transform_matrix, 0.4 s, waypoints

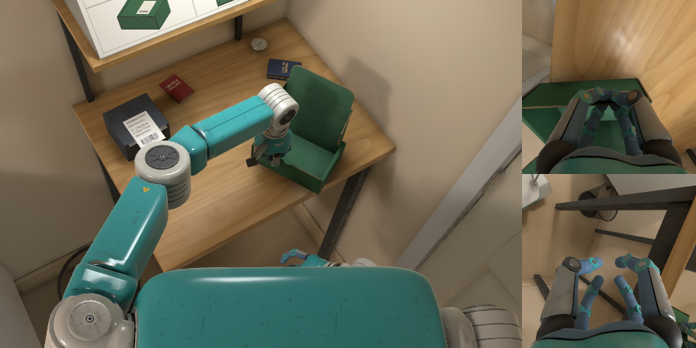R 306 -56 782, 35 66 -67, 85 8 52, 28, tips 0 -21 123, 21 0 123, 0 21 123, -21 0 123. L 537 -23 917, 5 -4 -100, -17 98 -5, 2, tips 0 7 122, 7 0 122, 0 -8 123, -8 0 123. Base. Camera -149 93 2031, 50 -7 -87, -3 -100 6
right matrix: -0.399 0.848 0.349 0.306 0.751 0.084 0.655 -0.056 0.526 0.523 -0.670 0.782; gripper: 0.028; thumb: 0.000 -0.021 0.123; index: 0.021 0.000 0.123; middle: 0.000 0.021 0.123; ring: -0.021 0.000 0.123
left matrix: -0.984 -0.169 0.048 0.537 -0.171 0.984 -0.039 -0.023 -0.041 -0.046 -0.998 0.917; gripper: 0.002; thumb: 0.000 0.007 0.122; index: 0.007 0.000 0.122; middle: 0.000 -0.008 0.123; ring: -0.008 0.000 0.123
base: 0.000 0.000 0.000

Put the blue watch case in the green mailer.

left matrix: -0.985 -0.167 0.050 0.537 -0.169 0.985 -0.040 -0.022 -0.042 -0.048 -0.998 0.922; gripper: 0.016; thumb: 0.000 0.017 0.123; index: 0.017 0.000 0.122; middle: 0.000 -0.017 0.123; ring: -0.017 0.000 0.122
